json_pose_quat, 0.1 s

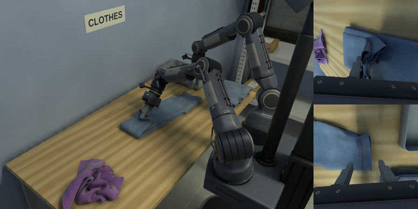R 483 -277 91, 0 8 -100, 0 -100 -8, 59. L 559 78 36, 0 67 -74, -1 -74 -67, 20. Base. Camera -137 951 842, 48 -68 -55, -80 -60 3
{"right": {"position": [0.483, -0.277, 0.091], "rotation": [0.041, -0.999, 0.000, 0.001], "gripper": 0.059}, "left": {"position": [0.559, 0.078, 0.036], "rotation": [0.358, -0.934, 0.002, 0.002], "gripper": 0.020}, "base": [0.000, 0.000, 0.000]}

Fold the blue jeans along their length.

{"right": {"rotation": [0.040, -0.999, 0.000, 0.001]}, "left": {"position": [0.559, 0.076, 0.037], "rotation": [0.357, -0.934, 0.001, 0.000]}}
